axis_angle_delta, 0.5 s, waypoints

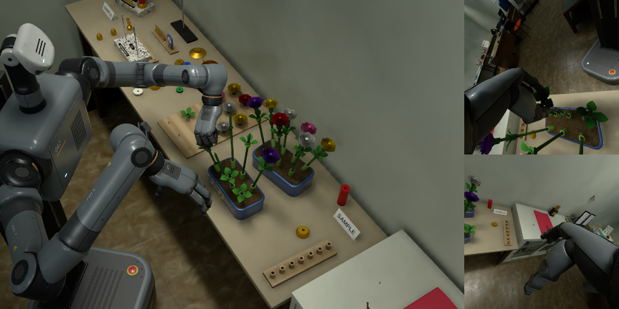R 501 -176 1260, 0 0 -100, 100 0 0, 96, tips 17 -13 122, 29 106 123, 6 107 125, -18 107 121. L 477 219 1028, 24 5 -97, 24 96 11, 9, tips 17 -29 123, 25 -65 124, 6 -44 64, -13 -42 57. Base. Camera 758 -931 2333, -12 64 -76, 98 19 1

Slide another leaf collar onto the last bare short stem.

right position: 0.0 0.1 0.0
left position: 1.2 0.5 -3.6; rotation: -0.96 -0.03 -0.28 2.7; gripper: 0.0; thumb: 0.1 -0.6 -0.2; index: -0.1 0.8 -0.2; middle: 0.0 0.0 0.1; ring: 0.0 0.0 0.0
base: 0.0 0.0 0.0
